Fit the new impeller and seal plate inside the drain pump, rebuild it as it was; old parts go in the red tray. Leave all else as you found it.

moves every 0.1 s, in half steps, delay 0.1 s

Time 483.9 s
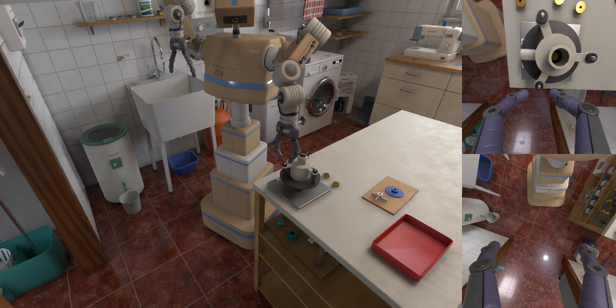C533 R440577551500600500580500440126t500426646i500574647e427512605 L544633449500600500561500421031t500524646i500476646e569536495

L498520504t500500501i500501500
L500516504t500495499i500507498
L500510504t500501500i500498501
L500504504t500501500i500498501
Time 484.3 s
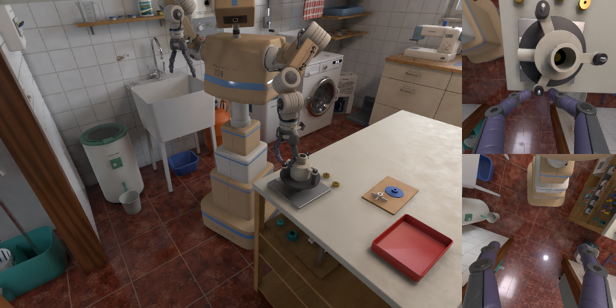C533 R440577551500600500580500440126t500426646i500574647e427512605 L544638449500600500561500421026t500522646i500479646e569539494

hold
hold
hold
Lt500495500i500505500
hold
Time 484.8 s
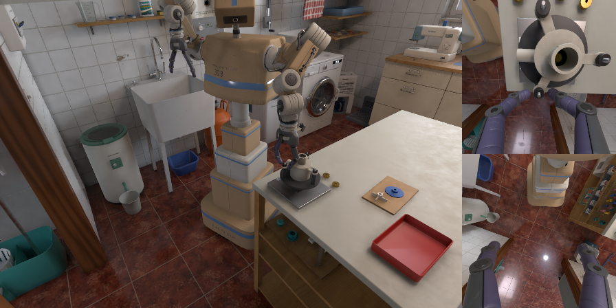C533 R440577551500600500580500440126t500426646i500574647e427512605 L544639449500600500562500421028t500523646i500478647e569540493

Lt500495500i500505500
Lt500495500i500505500
Lt500495500i500505500
Lt500495500i500505500
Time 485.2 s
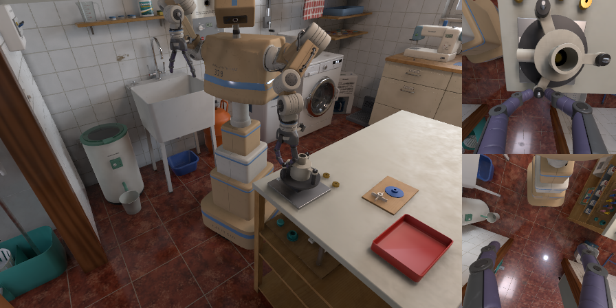C533 R440577551500600500580500440126t500426646i500574647e427512605 L544639449500600500562500421016t500516646i500484647e569540493

Lt500498499i500505498
Lt500495498i500510496
L500492504t500492496i500514494
L500488504i500512495
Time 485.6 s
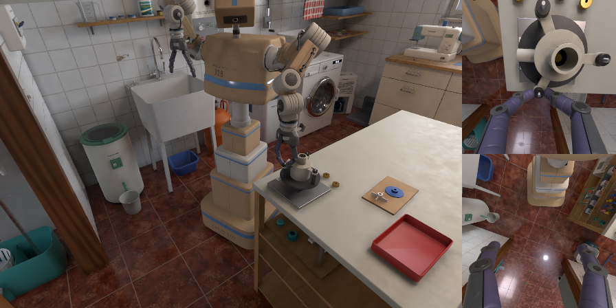C533 R440577551500600500580500440126t500426646i500574647e427512605 L544639449500600500562500421014t500515646i500485647e569540493

L500484504t500490496i500513495
L500482504t500491497
L498478502
L498476502
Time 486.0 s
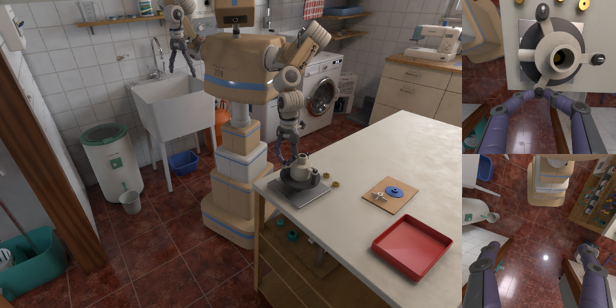C533 R440577551500600500580500440126t500426646i500574647e427512605 L544637449500600500562500421012t500514646i500486646e570538494

L500476504
L500480504
L500486504
hold
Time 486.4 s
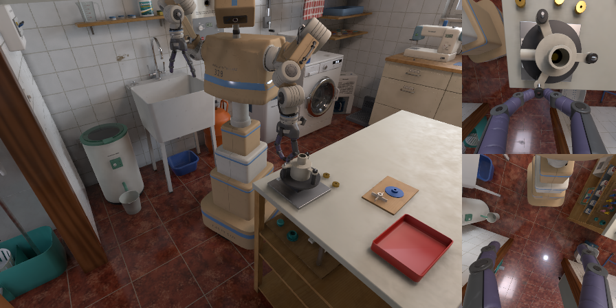C533 R440577551500600500580500440126t500426646i500574647e427512605 L544632449500600499562500421012t500514646i500486646e570536495

hold
hold
L508480508500496498500
L521464513500494498500
L547464528500490500500
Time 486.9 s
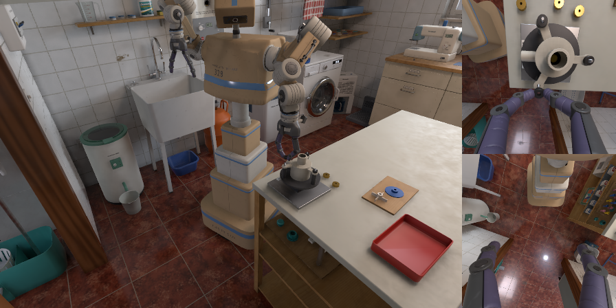C533 R440577551500600500580500440126t500426646i500574647e427512605 L545630450500600500563499422012t500514646i500486646e570535496

L576472540500484500500
L597486549500480500500
L603498553502478500500
L605508555502474500500
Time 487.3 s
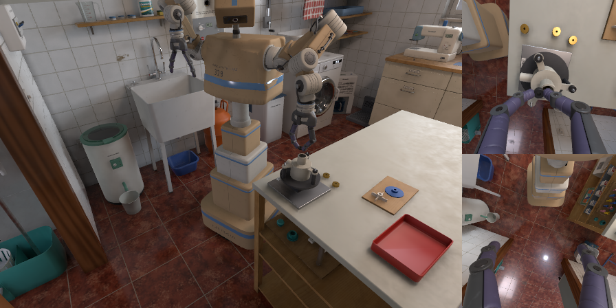C533 R440577551500600500580500440126t500426646i500574647e427512605 L559626456500600499570499429012t500514646i500486646e585532502

L605514557500472498500
L601522555500474498500
L597532551502474498500
L593550549502472498500
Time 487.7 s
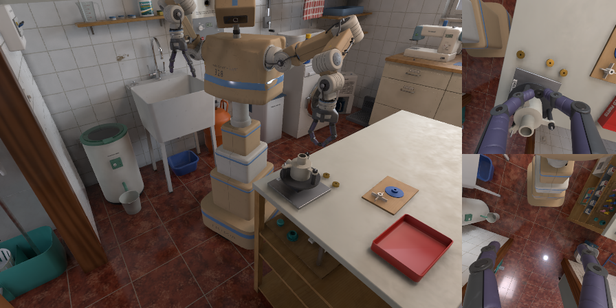C533 R440577551500600500580500440126t500426646i500574647e427512604 L584630469499600499584501445012t500514646i500486646e606538513

L584566546500472498500
L568580539500474498500
L556592531500476498500
L539600522500478498500
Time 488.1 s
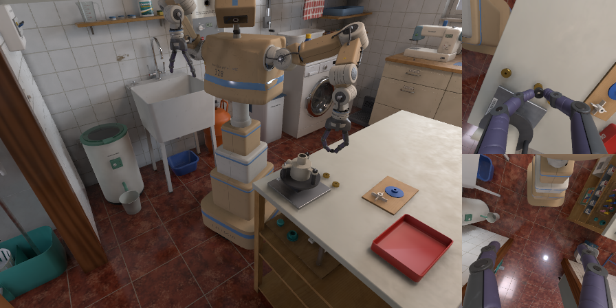C533 R440577551500600500580500440126t500426646i500574647e427512604 L600646477499600500593501463012t500514646i500486646e616545520

L523596515500482498500
L512578509500486498500
L504552506498492498500
L500532504
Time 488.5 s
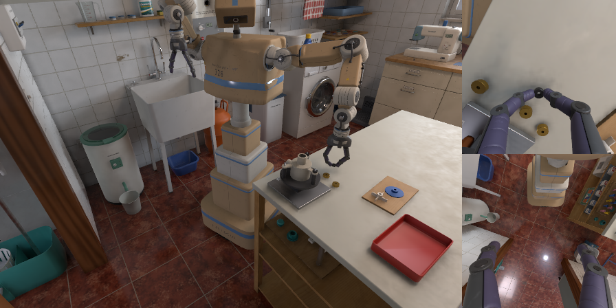C533 R440577551500600500580500440126t500426646i500574647e427512604 L605665479500600501597500475012t500514646i500486646e617555517

L500518504
hold
hold
L500498502
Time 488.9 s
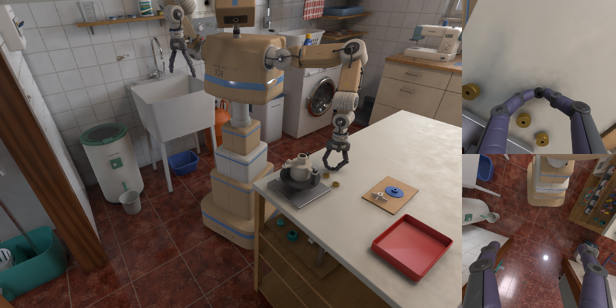C533 R440577551500600500580500440126t500426646i500574647e427512605 L605669479500600500597500475012t500514646i500486646e617559516

hold
Lt500493498i500510497
Lt500498499i500503499
Lt500501500i500499500
Lt500503500i500497500
L500494502t500505500i500495500
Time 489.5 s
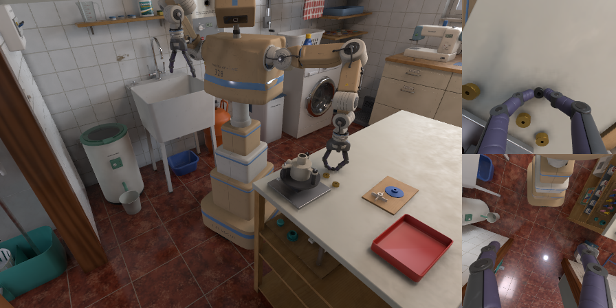C533 R440577551500600500580500440126t500426646i500574647e427512604 L605669479501600500597499475014t500515646i500485646e617559516

L498478502t500510500i500490500
L496454502500502500500i500492500
L484428499500510500500t500504500i500495500
L468408492500520500500i500499500
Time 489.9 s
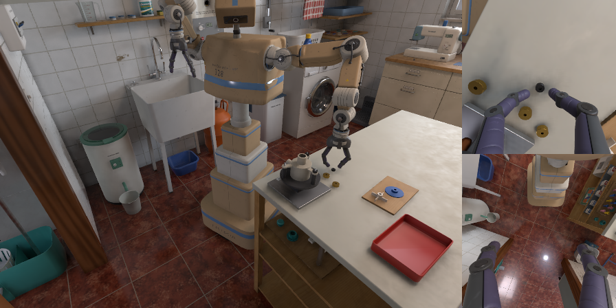C533 R440577551500600500580500440126t500426646i500574647e427512604 L605665479501600500597499475030t500524646i500477646e617556517

L447408483500528500500
L429418476502532502500e485492483
L416428470502534502500e472498465
L410436466500534500500e452478454
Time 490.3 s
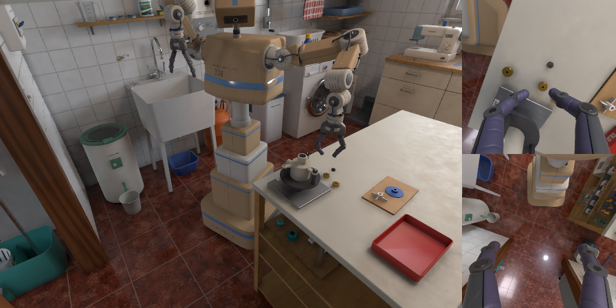C533 R440577551500600500580500440126t500426646i500574647e427512604 L594647475500600499590499457032t500525646i500476647e616549517

L410444468500532500500e436456453
L413448472502528500500
L429458480500520502500
L451472486500512502500
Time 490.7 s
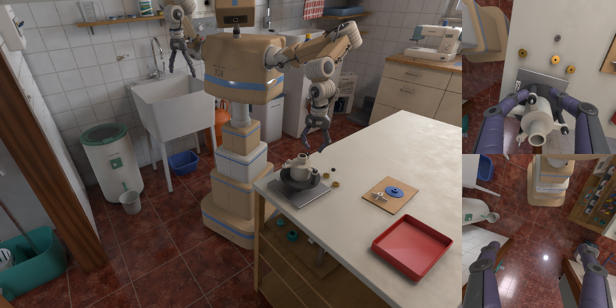C533 R440577551500600500580500440126t500426646i500574647e427512604 L574634467502600500577499436032t500525646i500476647e604542508

L480484493
hold
L500496502498500502500
hold
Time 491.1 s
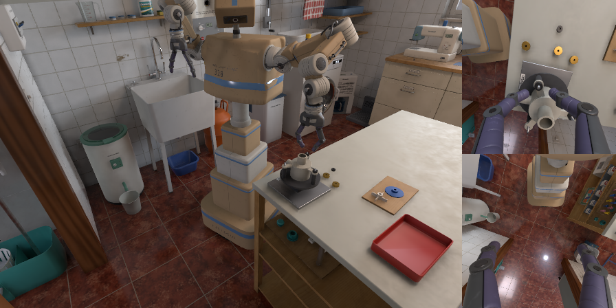C533 R440577551500600500580500440126t500426646i500574647e427512604 L569631465501600500575500433032t500525646i500476647e598538506

hold
L498508504t500499500i500501500
L498522504t500496499i500506499
L498526504t500499500i500501500
